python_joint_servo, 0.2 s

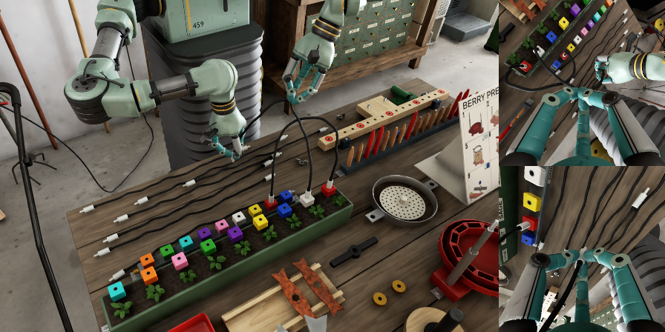R joints 75 37 -83 117 -138 105 51, 445 -119 131, 7 10 -99, -99 9 -6, 8, tips 0 -12 144, 10 6 143, -10 7 143. L joints 98 26 -85 90 -97 87 -67, 526 0 317, 0 -47 -88, -28 -85 45, 0, tips 0 0 144, 1 -9 147, -11 -2 143. Torso joints 370. Base. Camera 1101 -462 802, -61 37 -70, 51 86 0
right.servo_j([1.304, 0.638, -1.444, 2.036, -2.412, 1.840, 0.887])
right.gripper.move(0.008)
right.move_thumb(0.000, -0.012, 0.144)
right.move_index(0.010, 0.006, 0.143)
right.move_middle(-0.010, 0.007, 0.143)
left.servo_j([1.707, 0.447, -1.478, 1.574, -1.688, 1.520, -1.176])
left.gripper.move(0.000)
left.move_thumb(0.000, 0.000, 0.144)
left.move_index(0.001, -0.009, 0.147)
left.move_middle(-0.011, -0.002, 0.143)
torso.move(0.370)
base.move(0.000, 0.000, 0.000)

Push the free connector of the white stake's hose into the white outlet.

right.gripper.move(0.017)
right.move_thumb(0.000, 0.009, 0.129)
right.move_index(-0.017, -0.010, 0.120)
right.move_middle(0.017, -0.010, 0.120)
left.gripper.move(0.030)
left.move_thumb(0.000, -0.021, 0.128)
left.move_index(-0.027, 0.016, 0.117)
left.move_middle(0.014, 0.009, 0.123)
